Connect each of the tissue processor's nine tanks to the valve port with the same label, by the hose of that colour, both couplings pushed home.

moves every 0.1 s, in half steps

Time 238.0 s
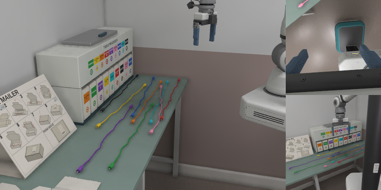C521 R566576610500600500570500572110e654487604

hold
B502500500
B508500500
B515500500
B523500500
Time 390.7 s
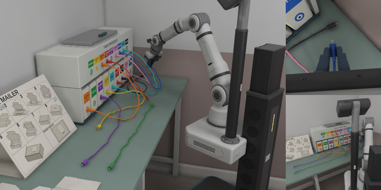C521 R509655795473586542578494563014e574565698

R442532515496444506500
R440530516495444504500
R440528516495444504500
R442522515497448503500
R447516511497456503500
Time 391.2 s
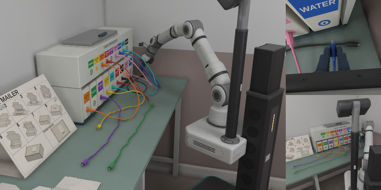C521 R494662799455587521541499591014e568576711

R454512509497468503500
R463508508499480503500
R479504505
R492500503500498500500
hold
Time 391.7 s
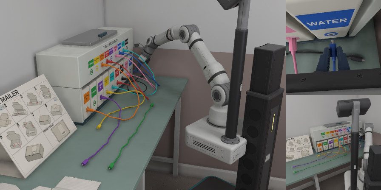C521 R488664801452586515530500595014e564583717

hold
hold
R493500498
R485502499
R484502501
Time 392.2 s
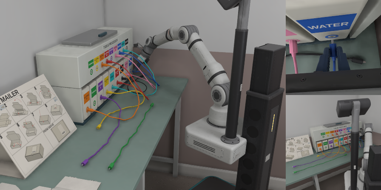C521 R486664801452586515530501595014e563584717

R488500502
R489498504
R486498503
R484500503
R480500504
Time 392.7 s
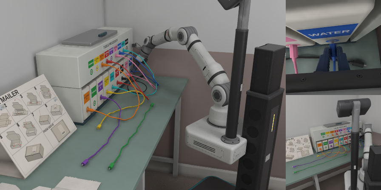C521 R484664801453587514530501595014e561586718

R477500506
R473500507
R467502509
R463502510504500507500
hold
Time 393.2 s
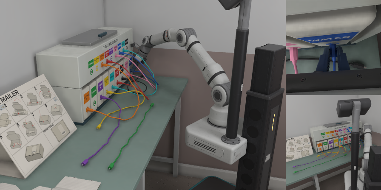C521 R482664802454588513529501596014e560589719

hold
hold
R486500503
R496500501
R500500500502500506500
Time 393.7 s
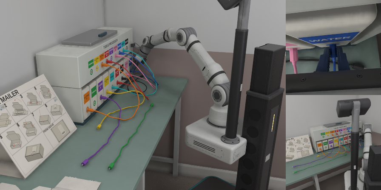C521 R482664802452587515529500596014e560588719

R502500499
hold
hold
R502500499500500500520
hold
hold
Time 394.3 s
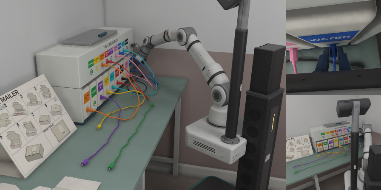C521 R482664802452586514529500596021e561587719

hold
hold
hold
R502498499
R508490497
R518478496500502500500
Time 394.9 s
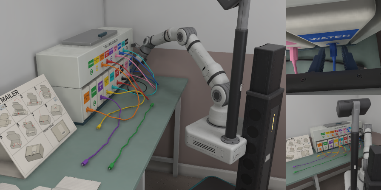C521 R483664802452586514529500596034e561586718

R526470496498512501500
R532468500498522501500
R531476504496536501500
R527484510496548499500
R523492513494554500500
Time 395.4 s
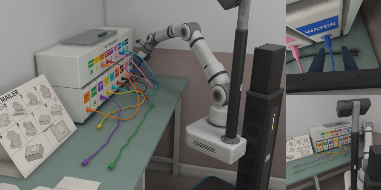C521 R490658802456587524551503586034e565579713

R524496515494554502500
R525500517494554502500
R523502518496554501500
R521504518497556503500
R522506520497556503500
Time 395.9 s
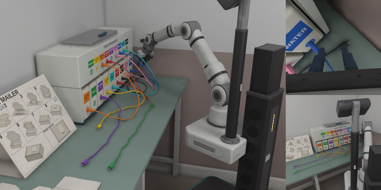C521 R496657806469587538585507552034e565577711

R522510520497556503500
R519512519497556505500
R516514518497554505500
R514518516497554505500
R508524512497550505500
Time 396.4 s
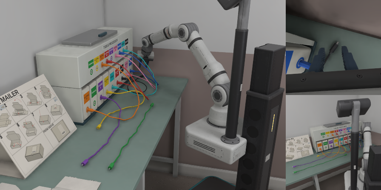C521 R500661811487588547599511507034e561581712

R503522509499546504500
R499522504499534503500
R495522504501524502500
R496516501501512502500
hold
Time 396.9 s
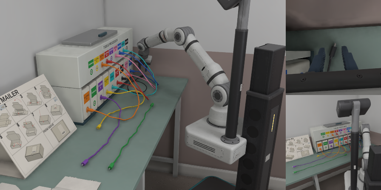C521 R500667813498587548597514480034e556586714

hold
R496520499500498500500
R491540499500496500500
R489548499500494500500
R492538501
